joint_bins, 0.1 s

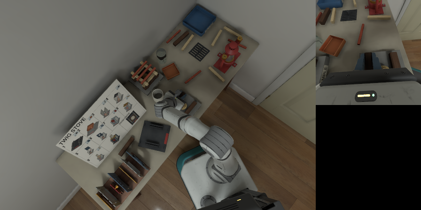R joints -24 13 122 123 -60 126, 508 21 59, 31 -65 -69, -91 -42 0, 21. Torso joints 302. Camera 142 218 1340, 28 -4 -96, -42 -90 -9

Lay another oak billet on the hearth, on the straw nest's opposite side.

128 129 129 127 129 130 31 128
